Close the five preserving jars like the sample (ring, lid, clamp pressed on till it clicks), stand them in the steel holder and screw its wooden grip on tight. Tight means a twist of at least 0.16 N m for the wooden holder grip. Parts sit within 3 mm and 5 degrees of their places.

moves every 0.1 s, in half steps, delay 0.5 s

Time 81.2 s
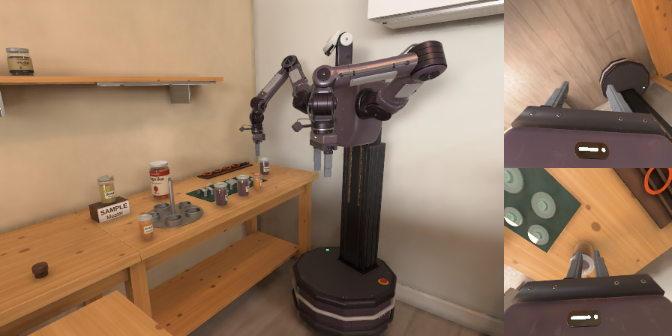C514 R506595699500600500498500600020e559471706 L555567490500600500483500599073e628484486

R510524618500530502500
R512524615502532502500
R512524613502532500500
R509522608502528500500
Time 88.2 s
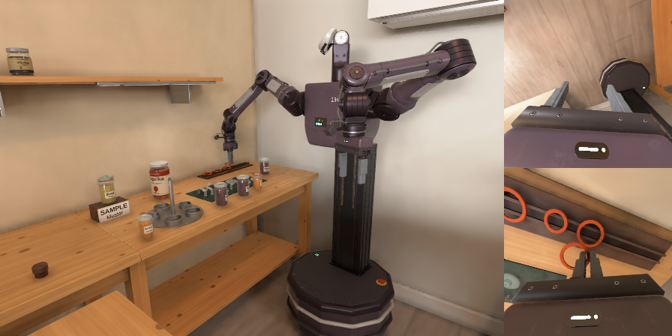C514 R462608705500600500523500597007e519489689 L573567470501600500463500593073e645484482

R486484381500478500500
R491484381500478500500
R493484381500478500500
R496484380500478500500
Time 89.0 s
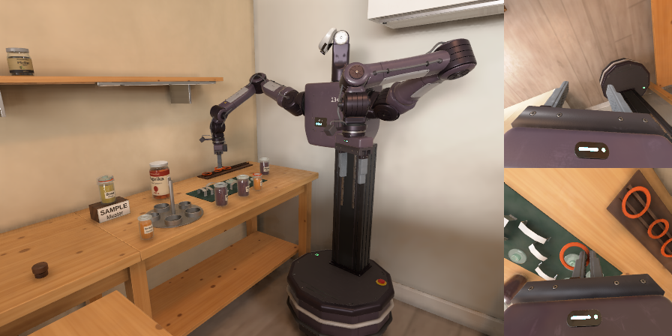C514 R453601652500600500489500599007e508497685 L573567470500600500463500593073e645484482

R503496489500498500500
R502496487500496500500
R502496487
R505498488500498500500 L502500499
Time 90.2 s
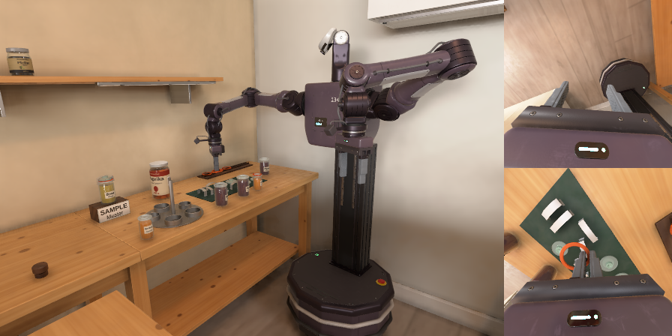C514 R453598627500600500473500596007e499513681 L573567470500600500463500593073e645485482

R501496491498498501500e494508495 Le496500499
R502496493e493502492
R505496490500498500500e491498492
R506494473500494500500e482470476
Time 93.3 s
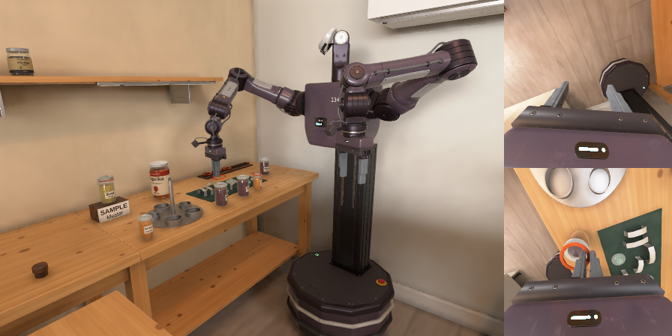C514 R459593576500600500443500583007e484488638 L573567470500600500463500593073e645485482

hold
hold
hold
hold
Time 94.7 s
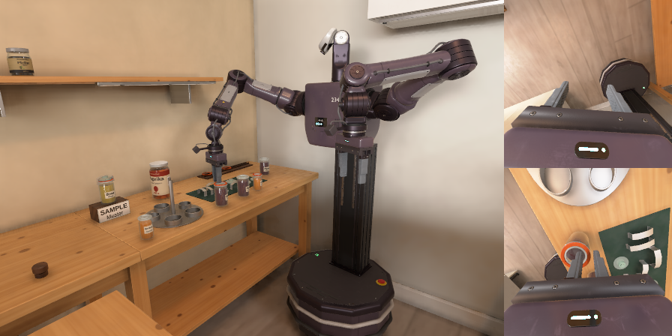C514 R460598576500600500443500582020e483491637 L573567470500600500463500593073e645485482

R499508611500522500500
R498514628500526500500e523552614
R500514621500526500500
R503514604502522499500
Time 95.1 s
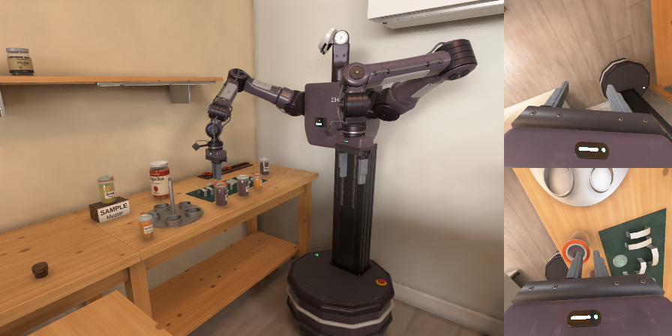C514 R460593577500600500444500583020e484489640 L573567470500600500463500593073e645485482

R502510594503520501500
R503508570503514501500e531578553
R504504539502506499500e517518520
R502500527502504499500e508468504
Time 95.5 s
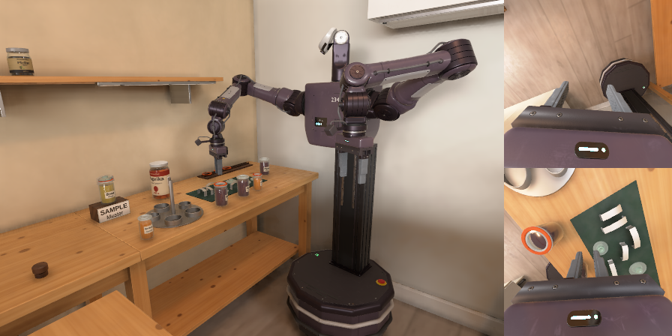C514 R459595603500600499460501592020e490499666 L573567470500600500463500593073e645484482

R501498525503506501500
R504500526
R506502525500504500500
R503500524500504500500
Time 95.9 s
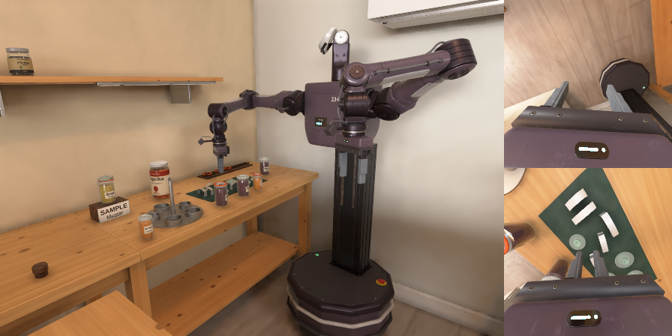C514 R460598617500600500469501595020e496514678 L573567471500600500463500593073e645484481

R503500522500504500500
R504502520500504500500
R503500518500504500500e508472500
R504500520500504500500e507472496
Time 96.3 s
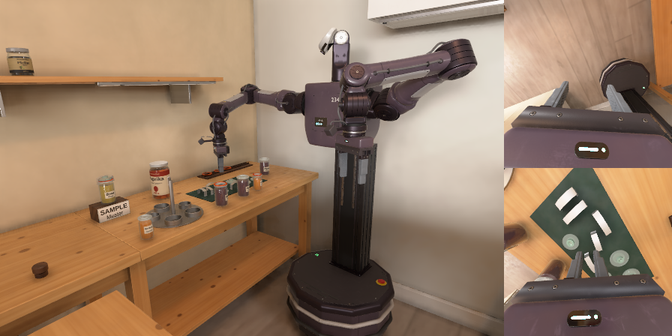C514 R459598622500600500473500596020e499505679 L573567470500600500463500593073e645485482

R502500520500504500500
R501500518498504501500
R501500525500504500500
R502506562500512500500
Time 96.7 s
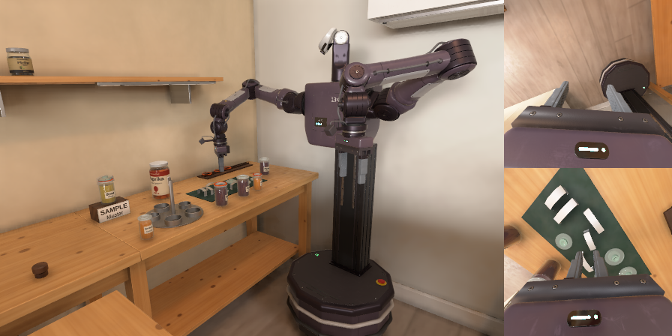C514 R459598626500600500476500597020e501498679 L573567470500600500463500593073e645485482

R501512606500522500500
R502512629501526502500
R503514631501526502500
R502514629500528500500
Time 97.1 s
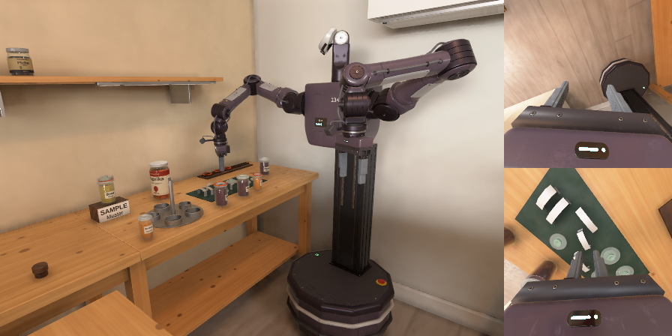C514 R459599631500600500479500598020e503494680 L573567470500600500463500593073e645485482

R502514629500528500500
R502514627500526500500
R504514629500526500500
R502514629501526502500
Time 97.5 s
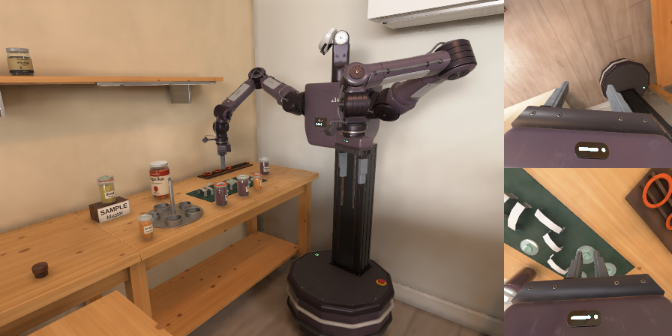C514 R459602656500600500497500600020e512485682 L573567470500600500463500593073e645485482

R502514627501526502500
R502514621500526500500
R504512614502524499500
R504508593502520499500
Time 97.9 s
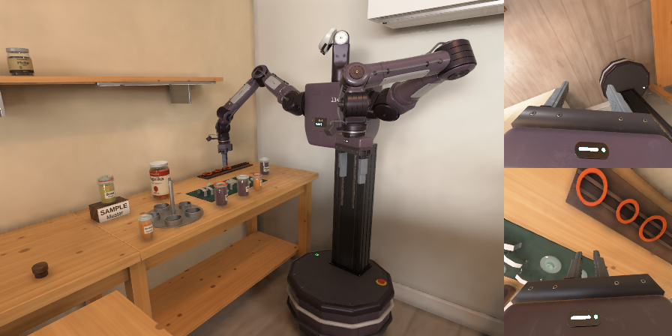C514 R459606684501600500518500598020e516484684 L573567470500600500463500593073e645485482

R503506570501514502500
R502502541501508502500
hold
hold
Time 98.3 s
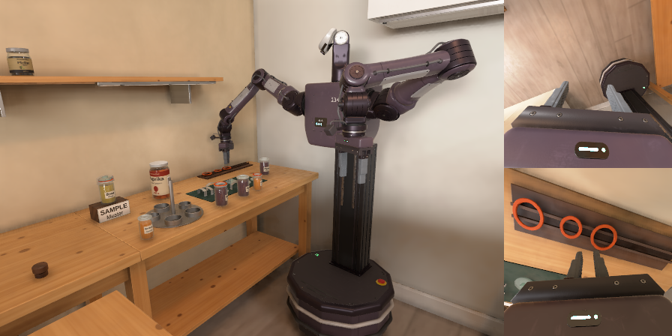C514 R459609711501600500536500593020e514490687 L573567470500600500463500593073e645485482

hold
hold
hold
hold
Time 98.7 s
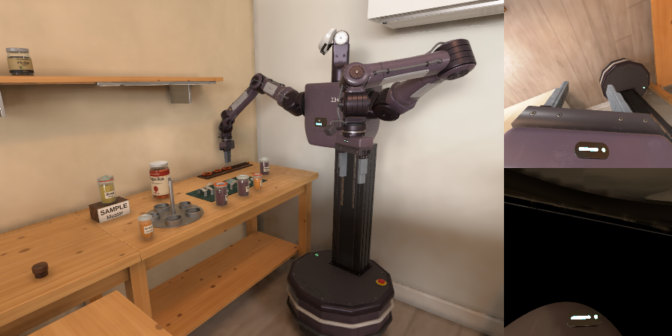C514 R459610721500600500543500590020e513494687 L573567470500600500463500593073e645485482

hold
hold
R501498497
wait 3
R506516498
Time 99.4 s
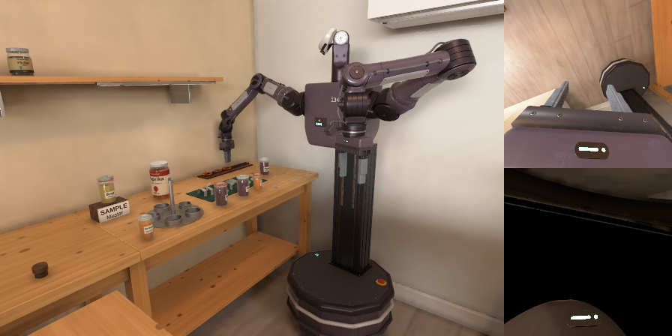C514 R459610721500600500543500590020e513493687 L573567470500600500463500593073e645485482

R508530498500502500500
R504532499
R503526501
R502518499
R502510499
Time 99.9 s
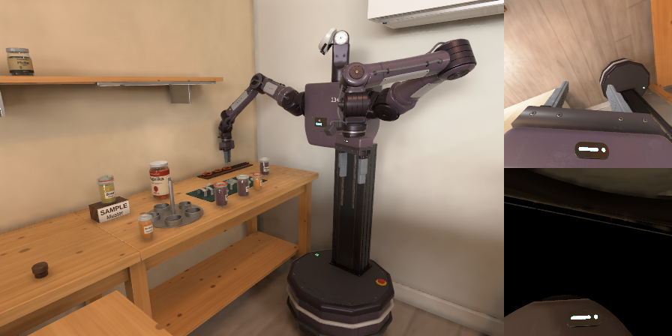C514 R459610721500600500543500590020e513494688 L573567470500600500463500593073e645485482

hold
R504500499
R504500501500500500480
hold
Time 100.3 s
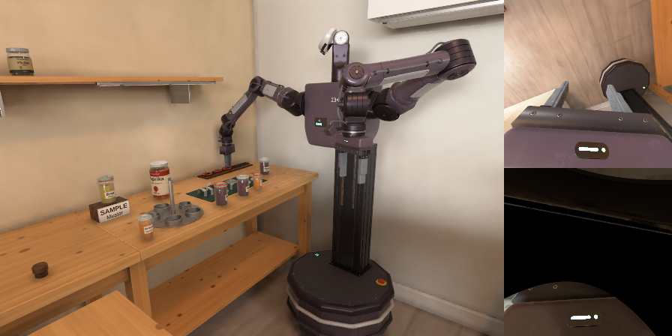C514 R459617721500600500543500590020e511498688 L573567470500600500463500593073e645485482

hold
hold
R502500499
hold
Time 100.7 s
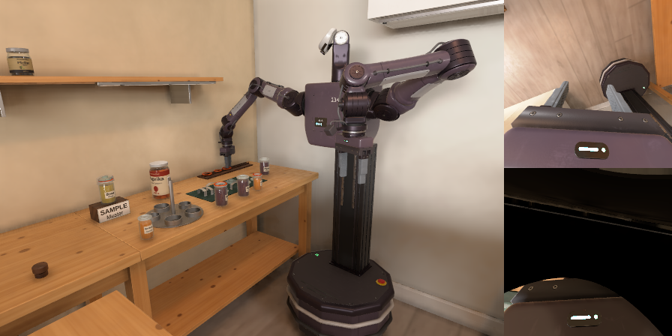C514 R459618721500600500543500590020e511499688 L573567470500600500463500593073e645485482

hold
hold
R503476501
R504454492500498500500
R510456457501486502500
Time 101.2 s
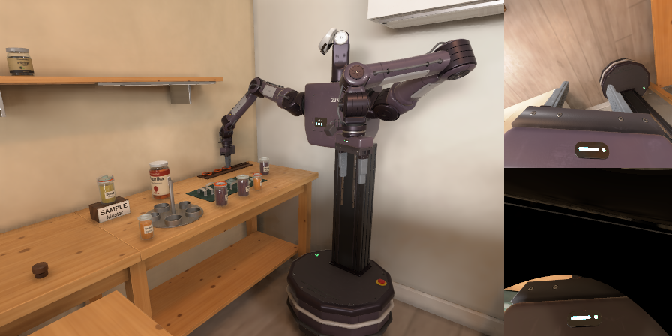C514 R460618721500600500543500590007e511499688 L573567470500600500463500593073e645485482

R518472417500472500500
R521478393500466500500
R521478387500464500500e514454485
R521478385498464501500e509460482
R523480386497464499500
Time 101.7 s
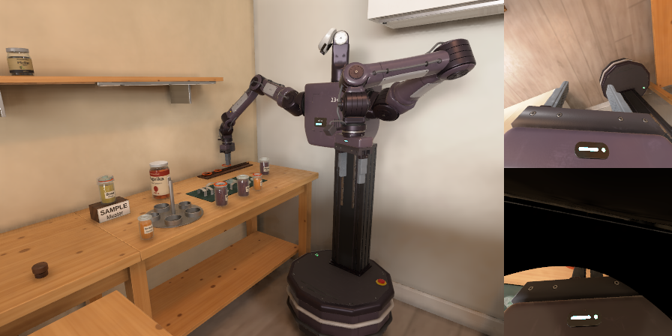C514 R460612717500600500539500592007e514492688 L573567471500600500463500593073e645485482

R523480386499464498500
R523478384500462500500
R523478386500464500500
R525480385500464500500
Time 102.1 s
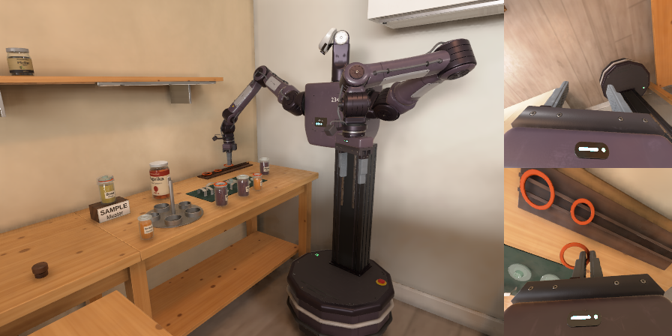C514 R465607692500600501513499599007e518482685 L573567470500600500463500593073e645484482

R523480384500464500500
R523478386498464501500
R523478386497462499500
R523480386499462498500
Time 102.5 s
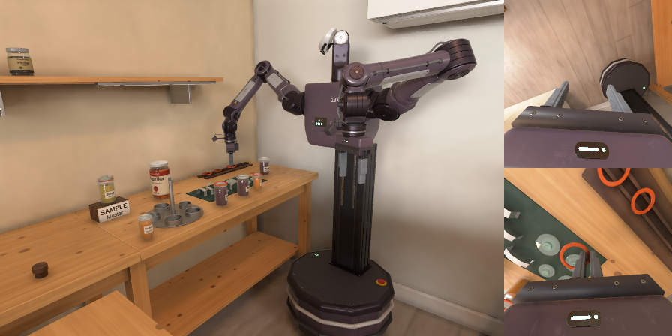C514 R470603667500600501485499599007e519478682 L573567470500600500463500593073e645485482

R523480384500464500500e447536485
R522480389500466500500e440546481
R519482400500468500500e440556481
R517484413498472501500e445544471
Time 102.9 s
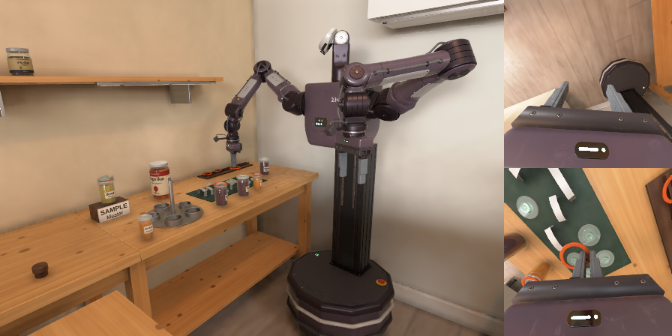C514 R475598642500600500458500591007e516479681 L573567470500600500463500593073e645485482

R516486424498476501500e452522458
R513488433500478500500
R511492453500484500500
R506494477
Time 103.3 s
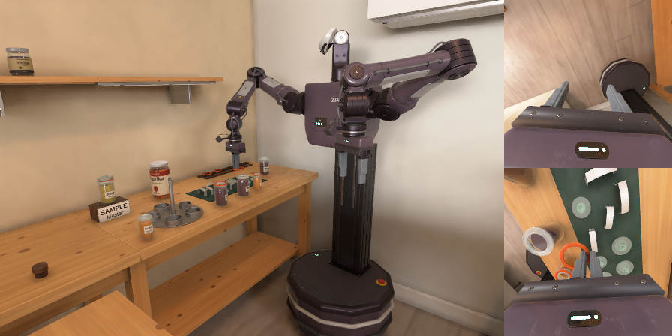C514 R479594618500600501436499577007e504489677 L573567470500600500463500593073e645485482

R503496495
hold
hold
hold
